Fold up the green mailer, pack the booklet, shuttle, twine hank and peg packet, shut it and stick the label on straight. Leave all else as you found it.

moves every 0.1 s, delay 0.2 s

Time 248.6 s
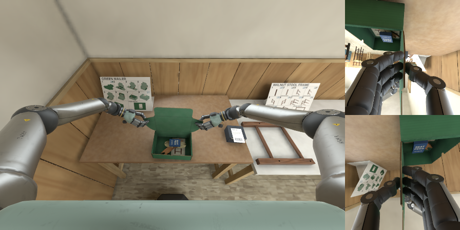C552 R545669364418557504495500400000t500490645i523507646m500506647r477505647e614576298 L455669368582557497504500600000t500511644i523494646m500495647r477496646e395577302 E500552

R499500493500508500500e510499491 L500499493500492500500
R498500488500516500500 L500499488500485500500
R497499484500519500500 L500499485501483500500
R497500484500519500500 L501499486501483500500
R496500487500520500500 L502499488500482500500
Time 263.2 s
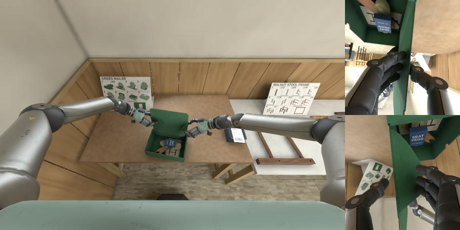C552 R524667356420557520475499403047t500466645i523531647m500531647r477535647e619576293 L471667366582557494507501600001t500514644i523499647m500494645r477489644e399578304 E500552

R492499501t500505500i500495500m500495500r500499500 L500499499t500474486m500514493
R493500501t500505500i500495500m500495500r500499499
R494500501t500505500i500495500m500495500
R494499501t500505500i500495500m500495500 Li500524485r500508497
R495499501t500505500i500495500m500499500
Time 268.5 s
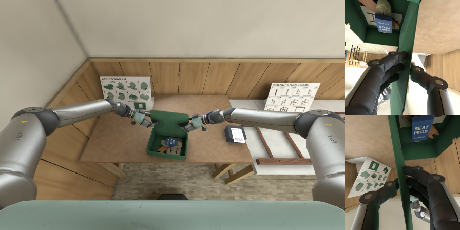C552 R517667362419557513483499401003t500492642i523508646m500513645r477518644e611578300 L472667365582557501498501600001t500514644i523500646m500495645r477489644e394579300 E500552

R502499505501495500500 L506499495500495500500
R502499506501494500500 L506499495500495500500
R502499505500495500500t500518491 L506499496500495500500
R501499503500497500500 L505499497
hold
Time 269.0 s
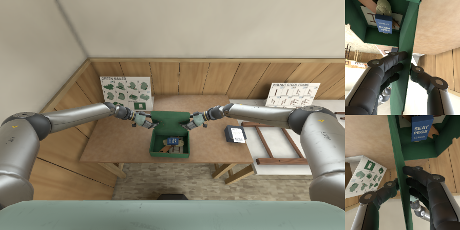C552 R519667365418557506492499400003t500492642i523508646m500513644r477518644e606577304 L473667364582557509488500599001t500514644i523500646m500495645r477489644e389580296 E500552

hold
hold
R499499498501502500500t500510496i500489496m500491496r500496499 L503499498500503500500t500487495i500513493m500508496r500504499
R500499498501503500500t500501500i500499500m500499500r500500501 L502499498500505500500t500501500i500501500m500501500r500501500
R502499497t500499500i500501500m500501500r500501500 L500499498i500499500m500499500r500499500
R503499496 L498499497
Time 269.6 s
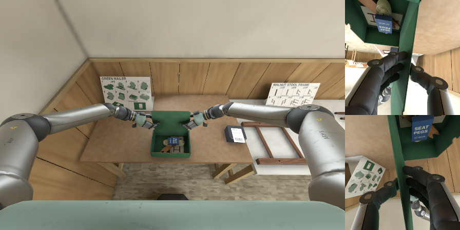C552 R520667366419558507491500400004t500491643i523508646m500513645r477518644e607577303 L474667364582557508490501600002t500514644i523500646m500494645r477488644e390580297 E500552

R507499495t500500499i500501499m500501499r500501499 L494499498t500500499i500500499m500499500r500498500
R511500495500501500500t500500499 L489499499i500500499m500499500
R515500496t500496499i500505500m500505500r500505500 L485499500t500504500i500495500m500495500r500495500
R516499497t500488500i500513500m500511501r500512501 L484499501t500509500i500488500m500486500r500489501
R519499497t500482500i500516501m500514502r500518502 L482498501t500514500i500483500m500484501r500483501
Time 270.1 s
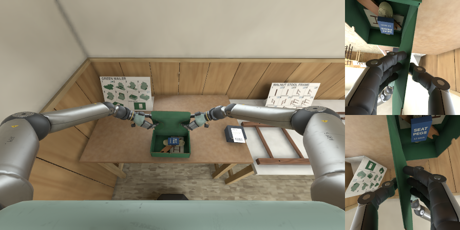C552 R523667364418557508490500401011t500487644i523510646m500515644r477522644e610576301 L470667363582557506492501600008t500517644i523498646m500492645r477485644e389579296 E500552

R522499497t500478500i500516501m500514502r500521502 L479499500t500517500i500478500m500484501r500479501
R524499498i500513500m500511501r500516501 L476499499i500479500m500487501
R524495500t500493500i500508500m500506500r500505500 L475500497t500508500i500485500m500490500r500492500
R515480502501497498500t500499501m500502500r500498500e503481504 L483504482500501501500t500502500m500494500r500499500
R505464503503495495500m500499500r500495500e504468506 L493510465500502502500t500499500i500496500r500502500e485495487
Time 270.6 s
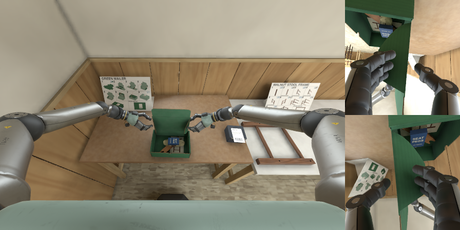C552 R534667363419557508490500401051t500464644i523530647m500533647r477545646e615574298 L459667364582557506492500600045t500535645i523473646m500472646r477462646e386577294 E500552

R498454503504495493500m500499500r500496500 L497512456500502503500r500503500
R497455501503495492500t500501500r500496500 L497511455500502503500r500504500
R496457499502497491500r500497500 L498511456500502503500
R495463496502498491500r500497500 L498513456500502503500r500503500
R497478496501499494500r500497500 L498512457500502502500
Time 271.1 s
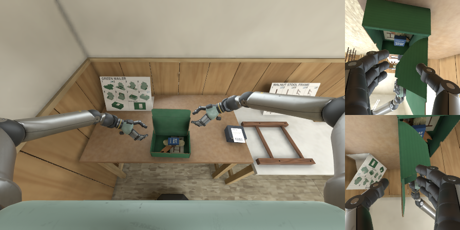C552 R536647365424565506497506400051t500465645i523533647m500533646r477540646e619556299 L455673345579561504495500600050t500535645i523467646m500467646r477464646e376575285 E500552

Rr500497500 L500513459500502502500
Rr500497500 L506518471
Rr500496500 L513522485500501501500
L517524493
Rr500497500 L517522497
